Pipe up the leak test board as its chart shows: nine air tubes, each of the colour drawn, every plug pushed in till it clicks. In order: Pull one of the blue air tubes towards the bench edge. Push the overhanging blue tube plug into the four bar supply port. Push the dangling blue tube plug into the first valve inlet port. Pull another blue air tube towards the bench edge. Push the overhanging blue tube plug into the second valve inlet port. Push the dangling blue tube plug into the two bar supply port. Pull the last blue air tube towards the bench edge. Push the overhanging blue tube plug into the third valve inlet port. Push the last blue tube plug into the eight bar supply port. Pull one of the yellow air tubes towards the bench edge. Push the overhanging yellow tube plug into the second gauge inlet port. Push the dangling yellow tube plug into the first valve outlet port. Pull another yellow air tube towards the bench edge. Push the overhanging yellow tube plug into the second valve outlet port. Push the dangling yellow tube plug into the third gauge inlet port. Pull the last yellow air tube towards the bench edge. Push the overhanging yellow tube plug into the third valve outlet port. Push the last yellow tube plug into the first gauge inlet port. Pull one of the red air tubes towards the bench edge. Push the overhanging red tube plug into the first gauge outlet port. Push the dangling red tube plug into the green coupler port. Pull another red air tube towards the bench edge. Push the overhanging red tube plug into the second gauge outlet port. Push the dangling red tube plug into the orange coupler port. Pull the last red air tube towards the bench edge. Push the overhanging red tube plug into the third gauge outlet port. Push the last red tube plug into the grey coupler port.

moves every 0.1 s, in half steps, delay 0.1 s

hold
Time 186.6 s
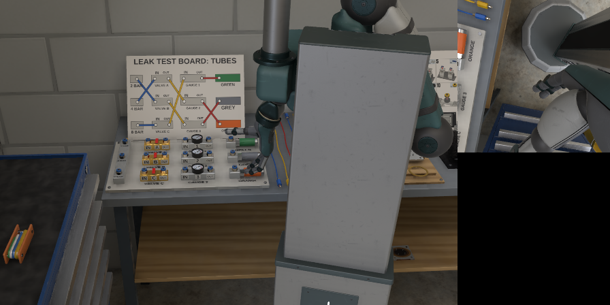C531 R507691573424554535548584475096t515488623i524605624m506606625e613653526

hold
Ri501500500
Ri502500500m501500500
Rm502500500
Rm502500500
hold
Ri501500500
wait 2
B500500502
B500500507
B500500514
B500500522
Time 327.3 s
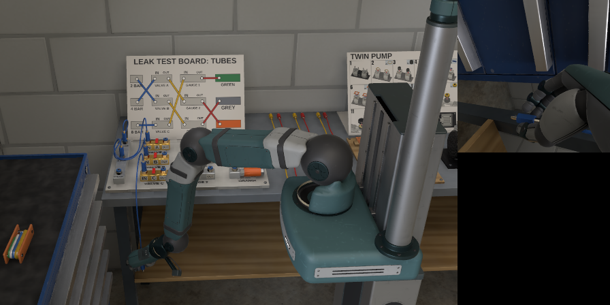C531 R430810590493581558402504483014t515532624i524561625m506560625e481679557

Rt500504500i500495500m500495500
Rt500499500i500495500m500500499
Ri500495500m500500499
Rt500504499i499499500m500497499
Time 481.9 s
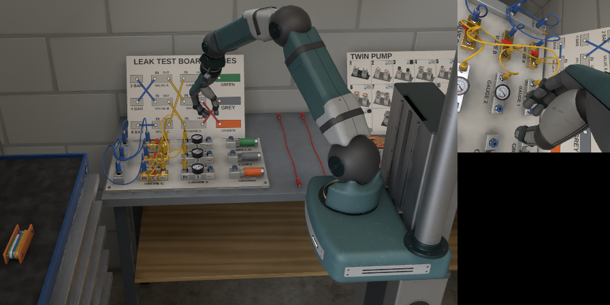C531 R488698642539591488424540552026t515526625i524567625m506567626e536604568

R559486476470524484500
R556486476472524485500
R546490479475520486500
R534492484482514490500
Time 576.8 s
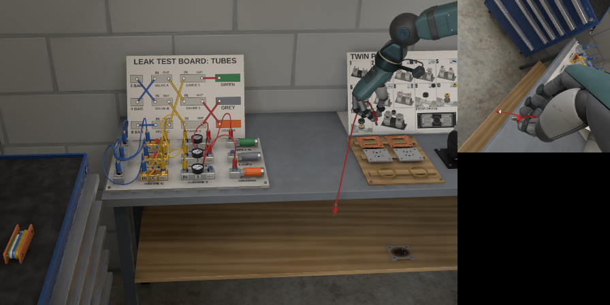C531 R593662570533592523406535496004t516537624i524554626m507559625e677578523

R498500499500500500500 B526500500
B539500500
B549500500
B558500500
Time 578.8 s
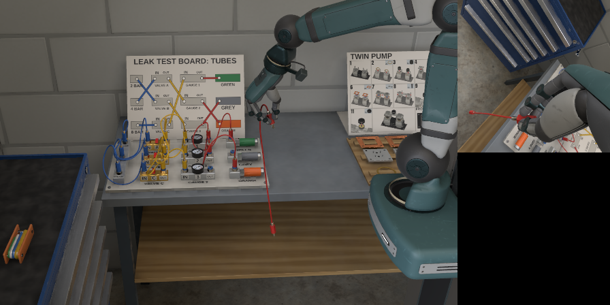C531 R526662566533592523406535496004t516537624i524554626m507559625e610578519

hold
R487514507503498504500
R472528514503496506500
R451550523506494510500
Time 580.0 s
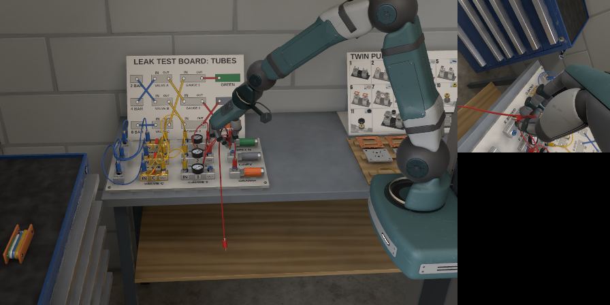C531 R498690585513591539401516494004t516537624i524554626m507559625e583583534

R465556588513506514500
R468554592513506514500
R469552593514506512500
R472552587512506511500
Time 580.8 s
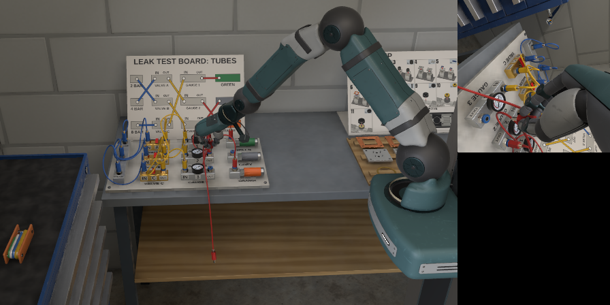C531 R485713619504585552400502504004t516537624i524554626m507559625e561603556

R497554514504500502500
R499552506
R499546502t500513495i498492497
R500528500
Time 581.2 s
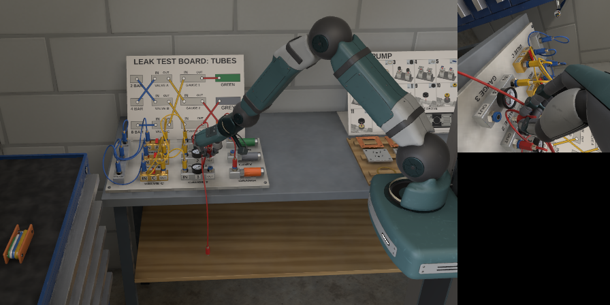C531 R485724621503585553400501504004t516537624i524553626m507559625e557609560

hold
hold
hold
R501502498495504502500
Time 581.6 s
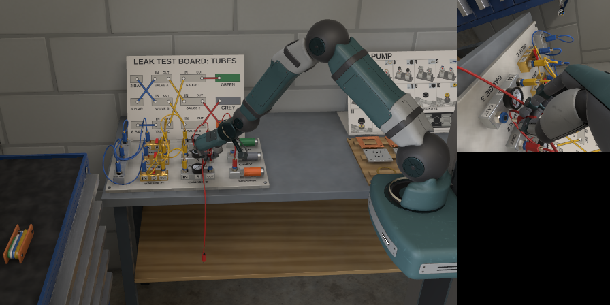C531 R485725621503585553400501504004t515537624i524552625m507559625e556610561

R502506496492508502500
R504508497490508501500
R504510497493508501500
R501510498495506502500
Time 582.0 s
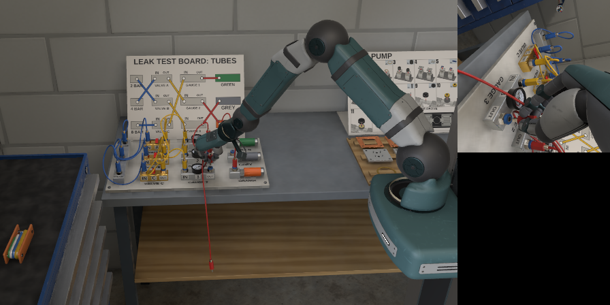C531 R485726620505587549400501509003t515537624i524552625m507559625e556610561

R500510500497502501500
R499506502
R498504504
R496502507
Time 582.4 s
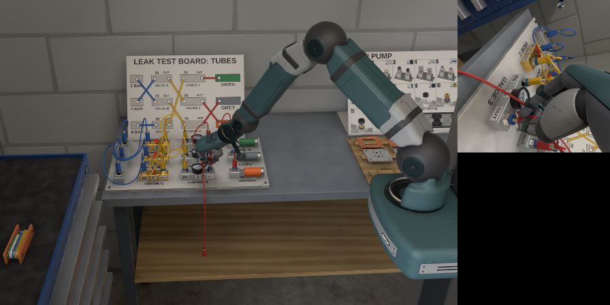C531 R485728620505588547401500510003t515537624i524552625m507559625e556611561

R496502507500500500500
R497504505
R500504500
R502506496
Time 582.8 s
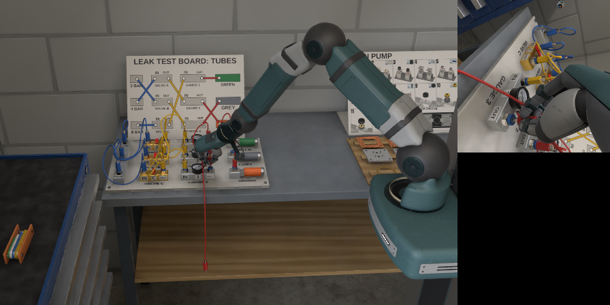C531 R485729621505588547401500510003t515537624i524551625m507559625e555612562

R505508496
R505508496
hold
hold
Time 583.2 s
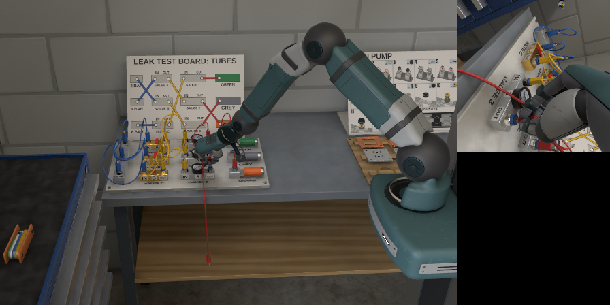C531 R485729620505588547401500510002t515537624i523550624m507559625e555612562

hold
hold
Rt503520492i498492496m499488495
R502506501t504526489i497489495m499486494
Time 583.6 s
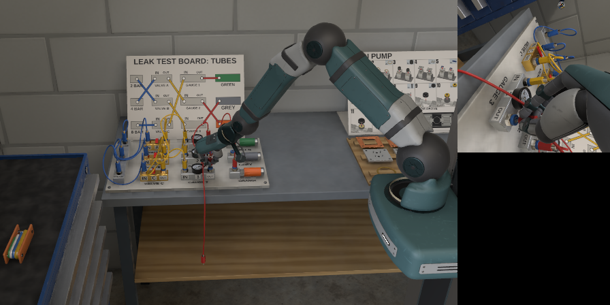C531 R485729620505588547401500510002t515538624i523550624m507559625e555612562

R502510501t504527488m499485493
R502512501
R502516501
R504516502
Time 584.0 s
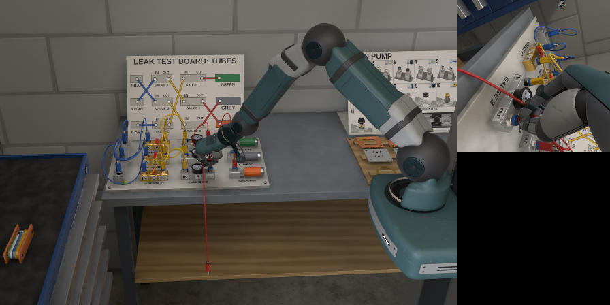C531 R485730620505588547401500510001t515539624i524550624m508559625e555613562

R504520500
R504522500
R504526502
R505528503
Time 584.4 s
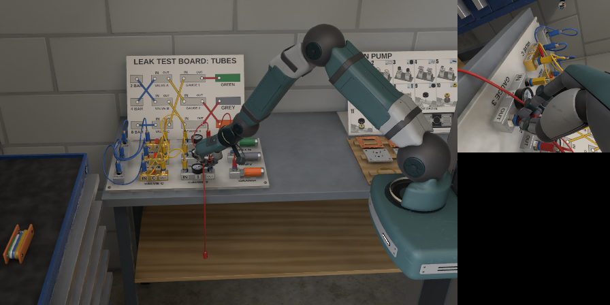C531 R485731620504588548401499510000t515539624i524549624m508559625e554614562

R505526503
hold
hold
R499502502500500500500
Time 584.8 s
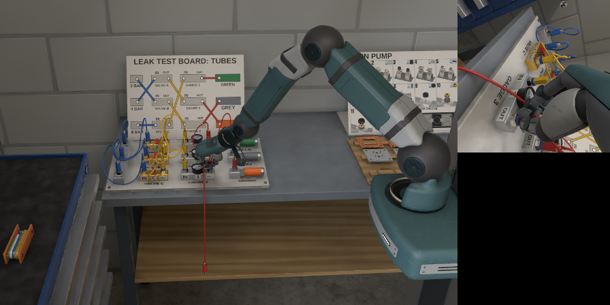C531 R485732620504588548401499510000t515539623i524549624m508559625e554614563

hold
hold
hold
hold
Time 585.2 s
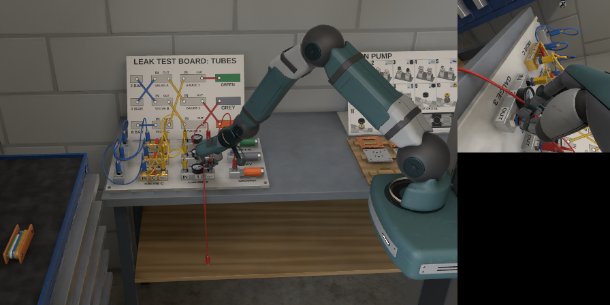C531 R485731620504588548401499510001t515539624i524549624m508560625e554614563

R500500500
hold
hold
hold
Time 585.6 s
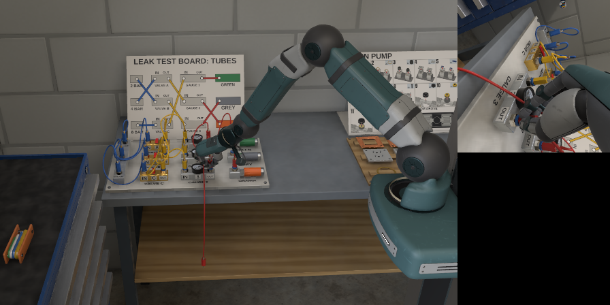C531 R485731620504588548401499510001t515539624i524549624m508560626e554614562

R500500500
hold
hold
hold
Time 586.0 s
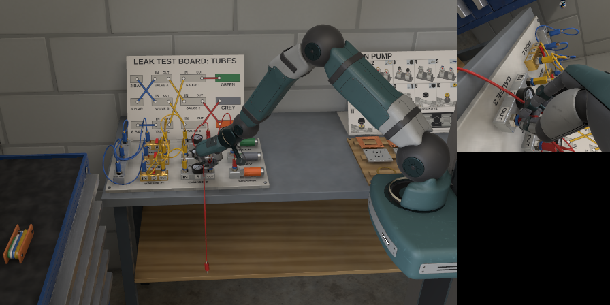C531 R485731620504588548401499510001t515539624i524549624m508560626e554614562

hold
Rt502517493i498496497m498489495
Rt501502498i500506500m499498498
Rt500493501i500512502m499503500
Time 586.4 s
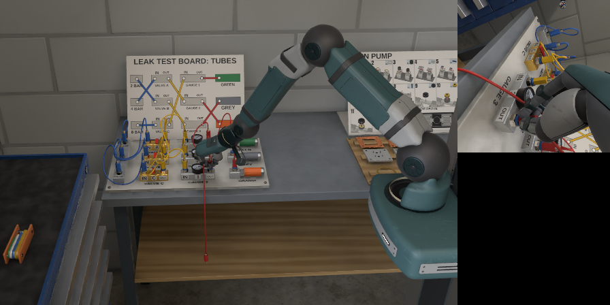C531 R485731620504588548401499510001t515539624i523550624m507560626e554614562

Rt500492501i501514502
Rt500492501i500512501m499503500
Rt500496501i500504500
Rt500499500
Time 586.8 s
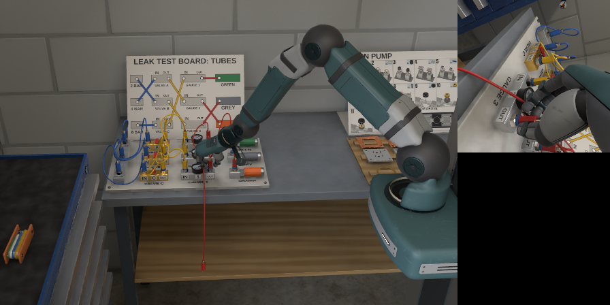C531 R485731620504588548401499510017t515531624i524562625m506563625e554614562

hold
Rm500501500
Ri501502500
hold
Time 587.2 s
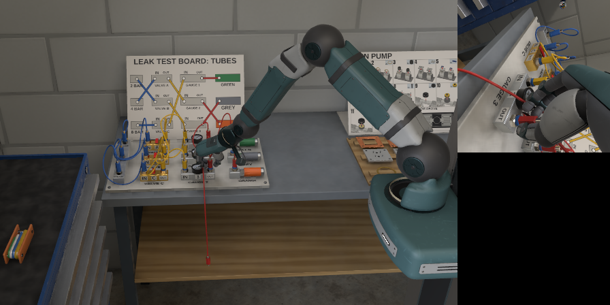C531 R485731620504588548401499510017t515531624i523562625m506563625e554614562

hold
hold
R500496496498500499500t500496500i500508501m500506501
R500488491i500509501m501507501
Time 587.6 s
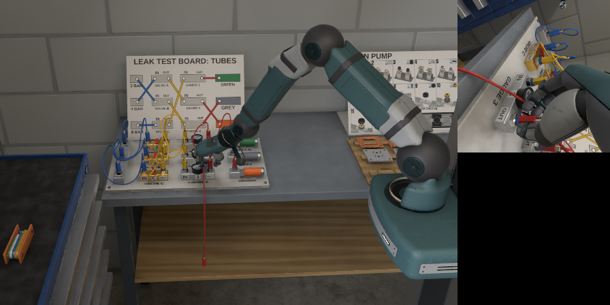C531 R485731620504588548401499510017t515531624i524563625m506563625e554614562

R501472487500498500500i500508501m501507500
R500456484502496501500i500501500
R499444481i500497500m500499500
R498438478500496500500m499497500
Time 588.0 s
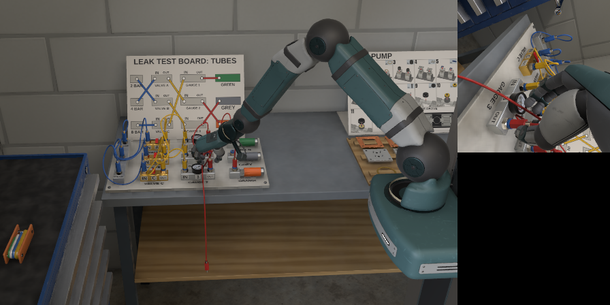C531 R485724617503588548400499509029t515527624i524570626m507571625e556609560

R502428467500494500500
R507422449503490499500
R519444424507484499500
R529478406512480500500
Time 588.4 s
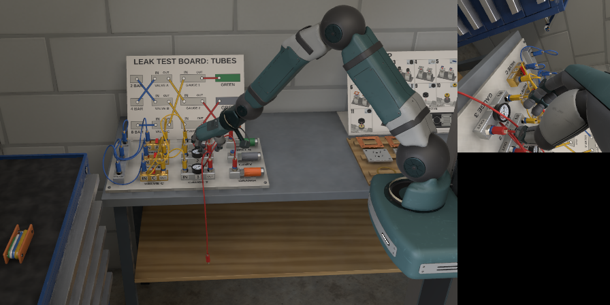C531 R487709606500586550400499501026t515527624i524568626m506568625e565597550

R533516399512478500500
R533540404512478500500
R527568421509482500500
R520588443506486501500
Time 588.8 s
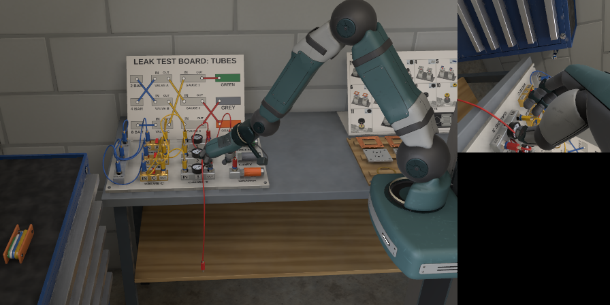C531 R492714589492582556401499487026t515527624i524567626m506568625e566594544

R510604465503492499500
R504610480501496498500
R502612492500498500500
R500612496
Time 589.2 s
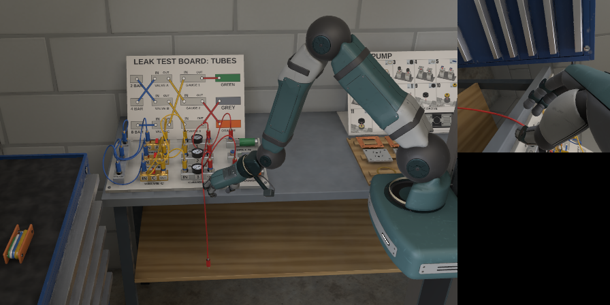C531 R494735583489581557402499482026t515527624i524567626m506568625e554604548

R499612497
R499612497
R501612498
R500610500
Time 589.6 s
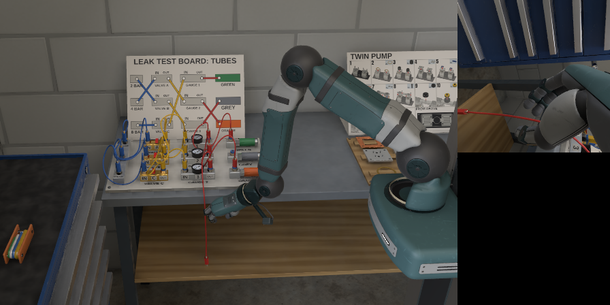C531 R494758583489581557402499482026t515527624i524567626m506568625e542623554

R500608500
R499604497
R499586497
R499560497
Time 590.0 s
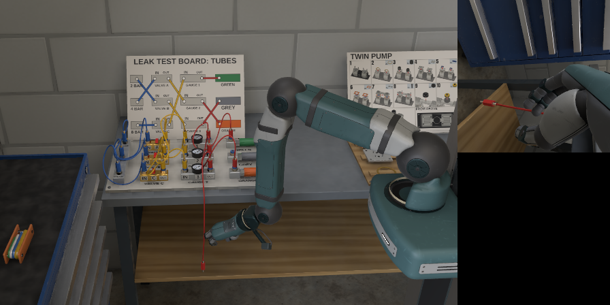C531 R495780583489581557402499482026t515527624i524567626m506568625e535645558

R501530498
R501510498
hold
R498500499
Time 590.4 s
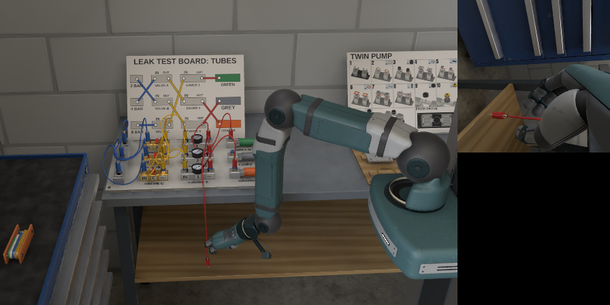C531 R495786583489581557402499482026t515527624i524567626m506568625e534653558

hold
hold
hold
hold
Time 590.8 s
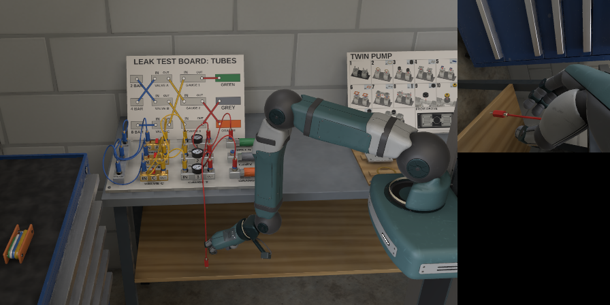C531 R494786583489581557402499482026t515527624i524567626m506568625e534653558

hold
R489512503
R477528508
R461550513497500501500
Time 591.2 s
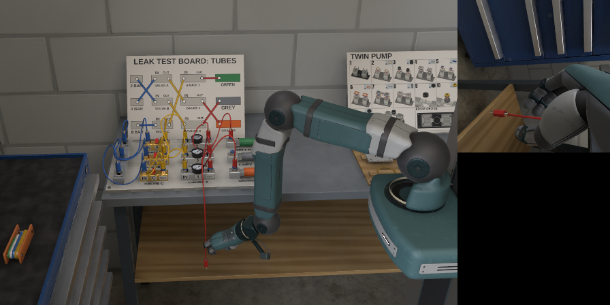C531 R493787583489581557402499482026t515527624i524567626m506568625e534654558

R451564514496502503500
R455568519
R467562523499504502500
R481550526
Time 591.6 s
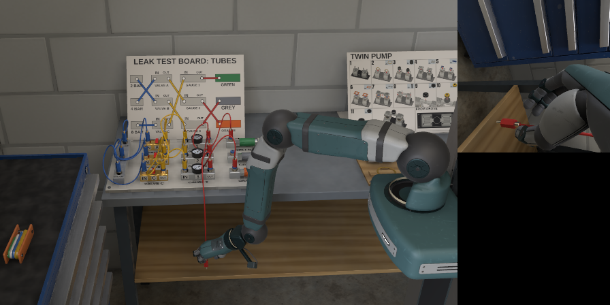C531 R484800587489582556401498483026t515527624i524567626m506568625e533667558

R489540524500504500500
R496532520500504500500
R498528517
R499516511500502500500
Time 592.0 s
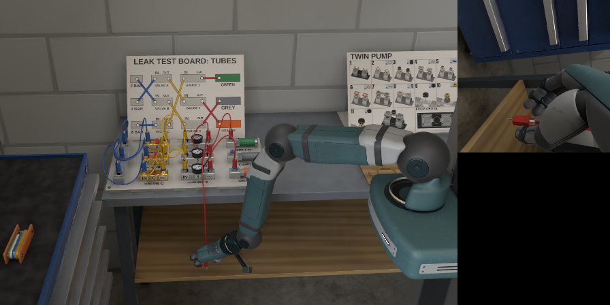C531 R482809593490582556401498486026t515527624i524567626m506568625e535679560

R498506504
hold
hold
R497500501501498498500
R496502503500498496500
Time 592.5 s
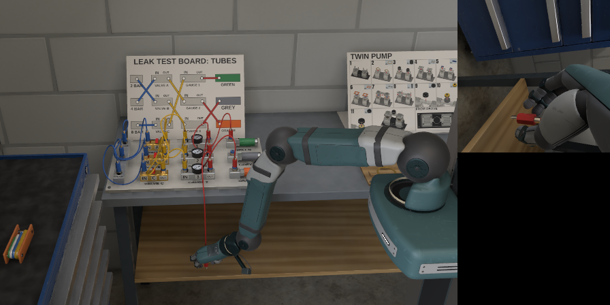C531 R482810593490582556401498486026t515527624i524567626m506568625e536680560

R496502503501496494500
R496502503501496494500
hold
hold
